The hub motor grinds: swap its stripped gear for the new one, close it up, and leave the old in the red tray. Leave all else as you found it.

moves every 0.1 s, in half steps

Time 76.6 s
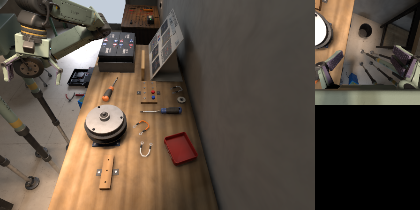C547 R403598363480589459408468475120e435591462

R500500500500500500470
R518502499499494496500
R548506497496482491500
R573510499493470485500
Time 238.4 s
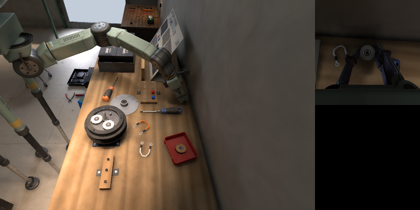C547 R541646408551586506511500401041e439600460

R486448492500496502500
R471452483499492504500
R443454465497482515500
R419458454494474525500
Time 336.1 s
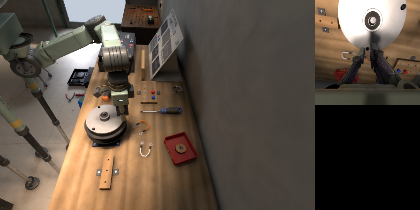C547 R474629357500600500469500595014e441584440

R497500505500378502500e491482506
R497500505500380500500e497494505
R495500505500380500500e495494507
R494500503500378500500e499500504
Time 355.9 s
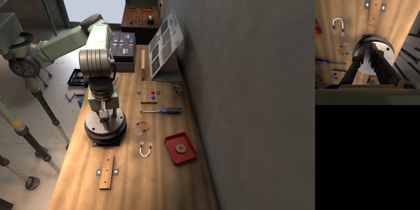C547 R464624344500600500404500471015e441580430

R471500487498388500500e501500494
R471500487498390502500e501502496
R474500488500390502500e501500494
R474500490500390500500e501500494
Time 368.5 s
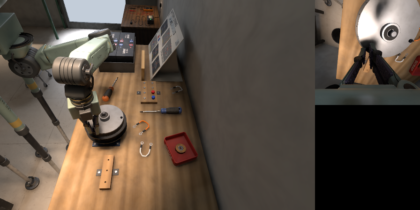C547 R450629340500600499588500547011e446592427

R505502503500382502500
R505500505500380502500
R503500506500378500500
R501500508500378500500
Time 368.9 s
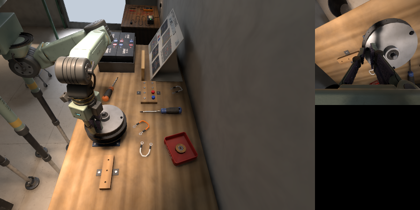C547 R451629341500600500520500598014e443585430

R499500506500376500500e490480510
R501500506500380500500e493488507
R499500506500382500500e499500506
R497500505500382500500e497496507
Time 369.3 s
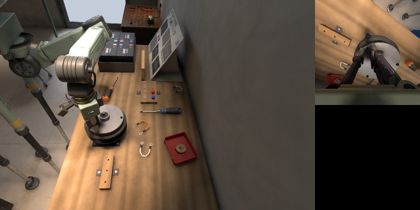C547 R451629342500600500437500577014e442581431

R494500503500378500500e501502504
R494500503500378500500e499498504
R494500501500380500500e503506504
R494500501500378500500e498498502
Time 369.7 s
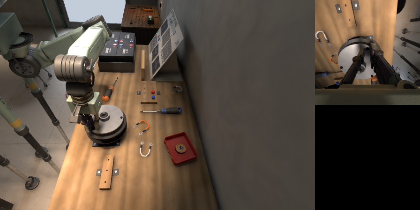C547 R450629343500600500400500499014e442582432

R494502499500378500500e500502500
R493500497500378500500e500500500
R495500495500380500500e502504498
R495500495500378500500e499498496
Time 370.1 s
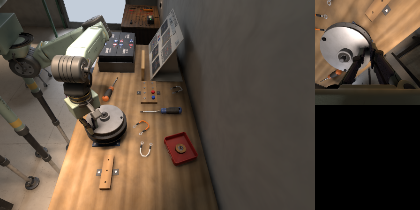C547 R448629342500600500438500421014e442582432

R497500494500382500500e501500496
R499500494500378500500e503506495
R501500494500380500500e501502496
R501500494500376500500e501502496
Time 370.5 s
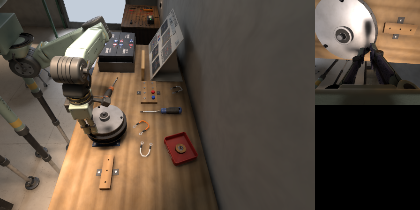C547 R448629341500600500524500403014e442582430

R501500494500380500500e499496496
R503500495500382500500
R505500495500380500500e496488499
R506500497500386500500e500498498
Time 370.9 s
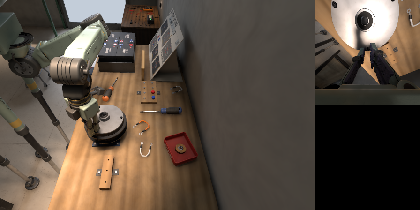C547 R449629340500600500590500457014e441579429

R504502499500428500500
R502500500500474500500
hold
hold
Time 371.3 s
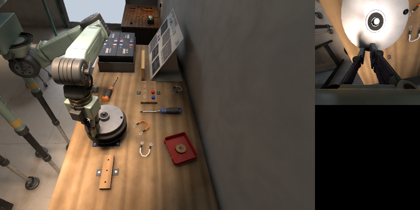C547 R449629340500600500597500477014e441579429

R496500501500550500493
R494500503500600500500
R495502505500620500500e518544499
R497500505500620500500
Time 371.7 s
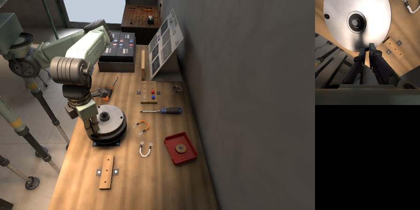C547 R448629341500600500561500421009e443584429

R497500505500622500500
R497500507500622500500
R499500506500620500497e503510506
R501500506500620500500
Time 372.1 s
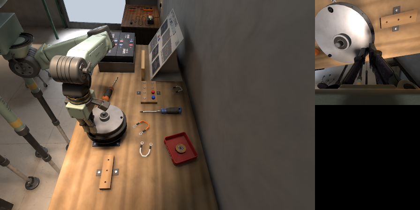C547 R448629342500600500475500403008e445590429

R503500506500618500500e497494507
R503500506500620500500
R505500505500622500500e499498504
R505500503500620500500e500500502
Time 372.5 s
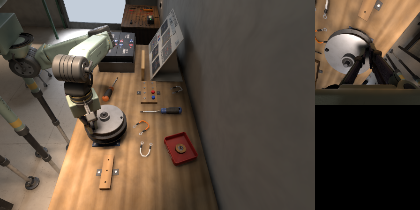C547 R449629343500600500409500458008e445590431

R506500501500622500500e496490503
R506500501500622500500
R506500499500622500500e501502496
R506500497500620500500e499494496
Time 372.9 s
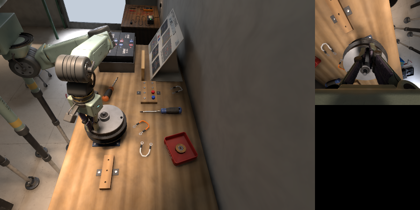C547 R450629343500600500410500544008e445591431

R506500497500620498500
R505500495500622498500e499496496
R503500493500620500500
R501500494500620500500e499498496
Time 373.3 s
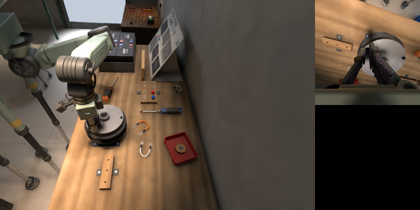C547 R451629342500600500478500598008e446591429

R501500494500620500500e499498494
R499500494500622498500e501500494
R497500494500622500500e499496496
R497500494500622500500
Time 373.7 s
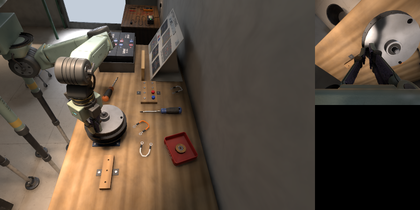C547 R451629340500600500562500578008e445590428

R495500495500620500500
R495500497500614500500
R496500499500572500500
hold
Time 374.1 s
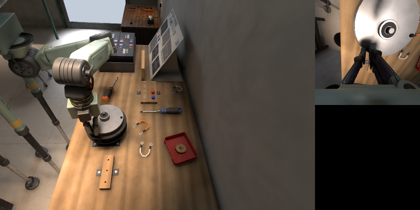C547 R450629340500600500597500524008e447595426

hold
hold
R502500500500450500506
R504500501500400500500
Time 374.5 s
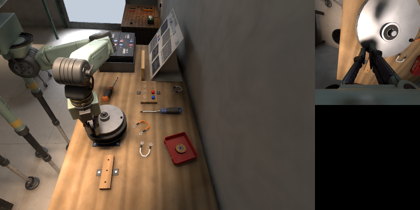C547 R450629340500600500589500546012e447594426

R505500505500378500500
R505502505500380500500
R503502506500380500500e484462515
R503502508500380500500
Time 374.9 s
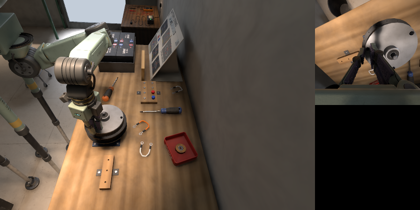C547 R451629341500600500519500598014e444587429

R501502508498378500500
R499502504498382500500e492482512
R497502505500382500500e495490507
R495502505500378500500e499500506
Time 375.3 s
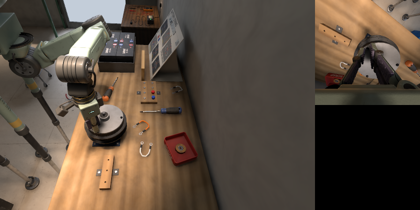C547 R451629342500600500436500577014e442581431

R495502505500380500500e499500506
R494502503500378500500e503508504
R494502499500378500500e498498502
R494502499500380500500e502504500
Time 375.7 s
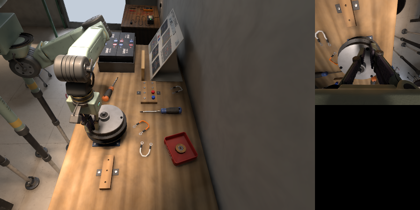C547 R449629343500600500400500499014e442582432

R494502499500380500500
R495502497498378500500e502504500
R495502497500378500500e502504498
R495502495500376500500e505510495
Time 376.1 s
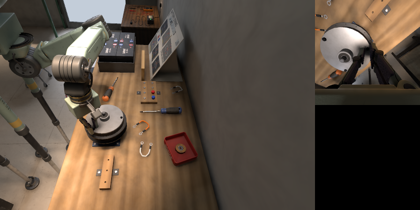C547 R449629342500600500438500421014e442581432

R497502492500380500500e499496496
R497502492500378500500e501502496
R499502494500378500500e503506495
R501502494498378500500e503506495
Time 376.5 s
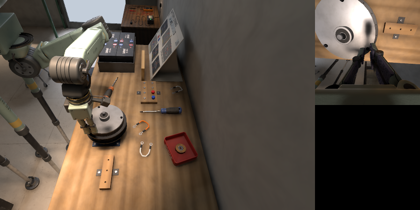C547 R448629341500600500523500403014e442582430

R503502493498380500500e501502496
R503502493500378500500e501500496
R505502495500380500500
R505502495500386500500
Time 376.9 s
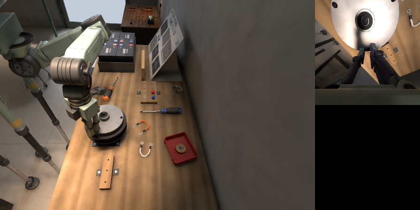C547 R449629340500600500590500456014e442580429

R504502497498428500500
hold
R502502500500496500500
hold
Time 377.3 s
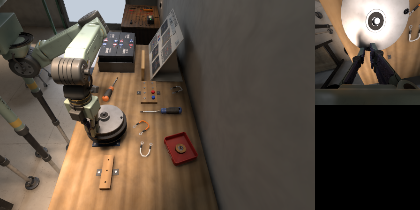C547 R449629340500600500597500477014e440577430

R500502500500508500493
R498502502500550500500e511524502
R496502503500596500500
R494500503500620500500
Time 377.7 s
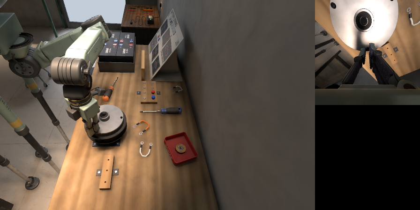C547 R449629340500600500577500436008e442581429

R495500505500624500500
R497500507500622500497e518546499
R497500507500622500500
R499500506500620500500e509524503
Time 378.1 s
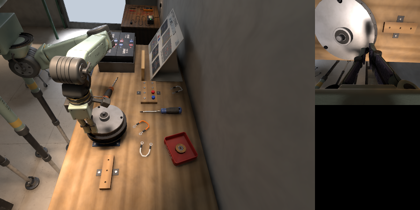C547 R448629341500600500498500400008e445589429

R501500506500620500500e501506506
R503500506500620502500e499500506
R503500506500624500500e497496507
R505500505500622500500
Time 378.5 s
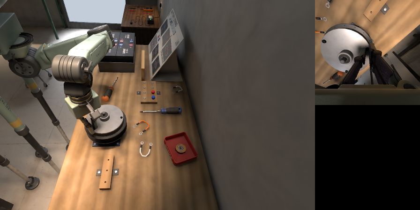C547 R449629343500600499421500439008e445590430

R505500503500618500500e498496502
R506500501500622500500
R506500501500622500500e498494500
R506500499500622500500
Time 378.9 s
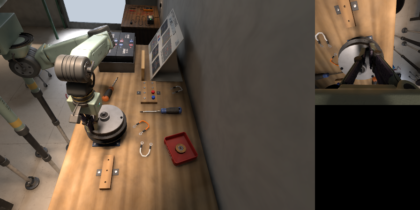C547 R450629343500600500403500524008e445590431

R506500497500622498500e500498498
R506500497500620500500e499496496
R505500495500622500500e501500496
R503500493500620500500e499498496
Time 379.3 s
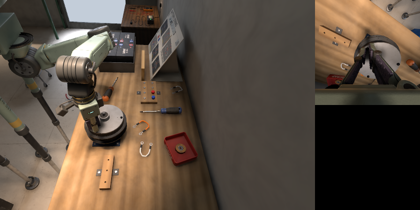C547 R451629342500600500458500591008e445590430

R501500494500620498500
R501500494500620500500e501500494
R499500494500620500500e500496498
R497500494498622500500e499496496
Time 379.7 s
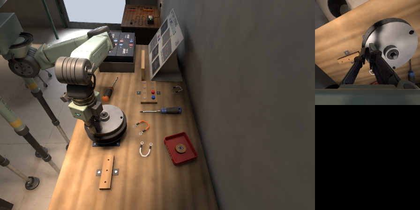C547 R451629341500600500544500590008e446590428

R495500495500622500500e499498496
R495500495500622500500
R495500497500614500500
R496500499500572500500
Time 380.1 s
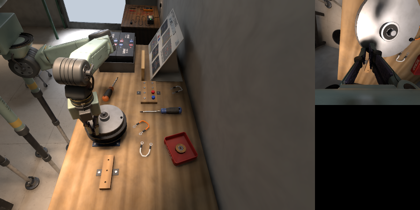C547 R450629340500600500596500528008e446593427

R498500498500524500500
hold
R500500500498500500500
hold
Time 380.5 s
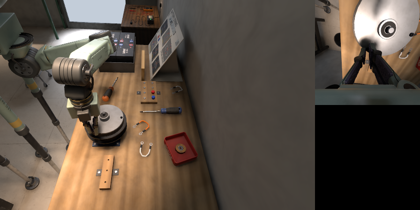C547 R450629340500600500597500523008e447594427

R500500500500500500500
R500500500500492500506
R502500500500450500500
R504500501500406500500
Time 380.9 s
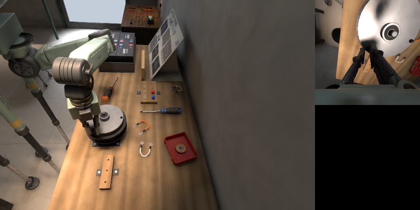C547 R450629340500600500588500547014e446593427

R505502505500384500500e488464512
R505502505500380500500
R503502506500378502500
R501502506500378500500
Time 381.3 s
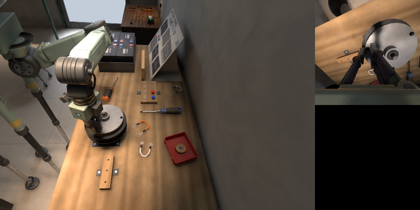C547 R451629341500600500519500598014e444585429

R499502506500382500500e488476512
R499502506498382500500e494490511
R499502506500378500500e497500509
R497502507500376500500e499500506
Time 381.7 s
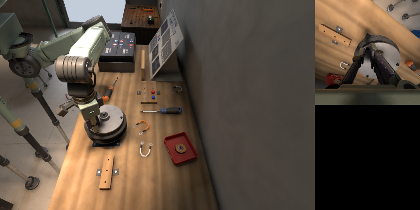C547 R451629342500600500436500577014e442582431

R494502503500378500500e499500506
R494502503500380500500e499500504
R494502501500380500500e502508502
R494502499500380500500e500500502
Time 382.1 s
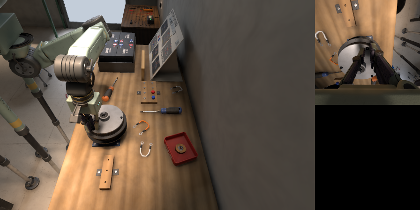C547 R450629343500600500400500498014e442582432

R493502497500378500500e502502500
R493502497500378500500e500498498
R495502497500378500500e502504498
R497502496500380500500e498496500
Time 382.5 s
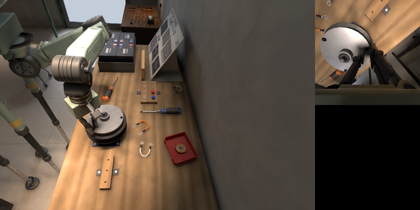C547 R448629342500600500438500421014e442582432

R497502494500378500500e503504495
R497502492500378500500e499496496
R499502492498378500500e503504493
R501502494498378500500e498496498
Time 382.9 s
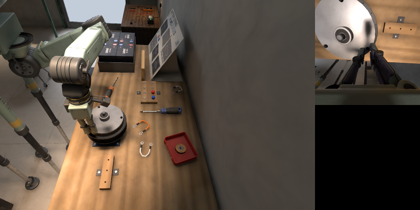C547 R448629341500600500522500403014e442581431

R503502493500378500500e503504493
R503502493500378500500
R505502493500378500500e489478498
R506502497500384500500e498496498
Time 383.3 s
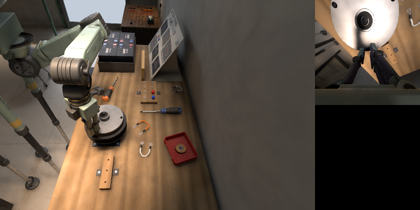C547 R449629340500600500590500457014e441579430

R504502497500426500500
hold
R500502500500496500500
hold
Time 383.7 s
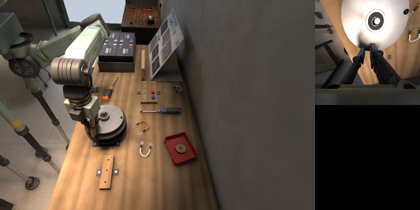C547 R449629340500600500597500477014e441579429

R500502500500508500493
R498502502500550500500e511524502
R496502503500596500500
R494500503500618500500
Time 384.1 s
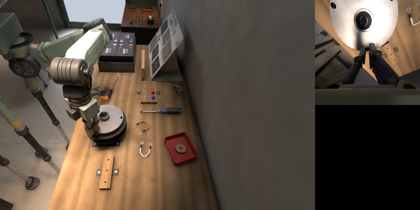C547 R449629340500600500577500436008e443583429

R495500505500622500500
R497500507500624500497e516544499
R497500507500620500500e509526503
R499500506500622502500e501506506
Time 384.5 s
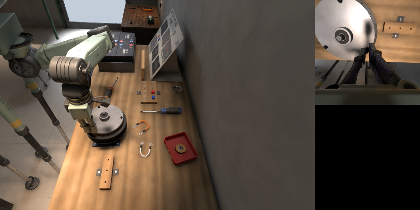C547 R448629341500600500498500400008e445590429

R501500506500622502500e501504506
R503500506500622500500e499500506
R503500506500620500500
R505500505500620500500e499498504
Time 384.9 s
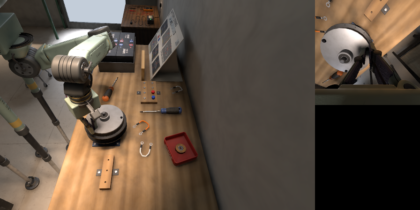C547 R449629343500600500421500439008e445591430

R505500503500622500500
R506500501500622500500e497490505
R506500501500622500500
R506500499500622500500e498494500
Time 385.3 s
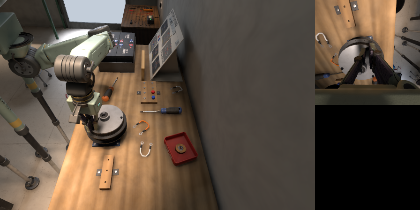C547 R450629343500600500403500524008e445590431

R506500497500620500500e499498496
R505500495500620500500e499498496
R505500495500620500500e499498496
R503500493500622500500
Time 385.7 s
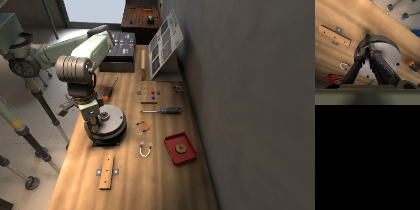C547 R451629342500600500457500590008e445590430

R501500494500624500500e501500496
R501500494498622500500
R499500494498620500500e499496496
R497500494500624500504e497494496
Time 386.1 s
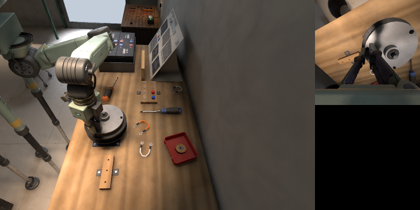C547 R451629341500600500545500589008e446591428

R495500495500620498500
R495500495500620500500
R495500495500612500500e505514495
R495500497498570500500
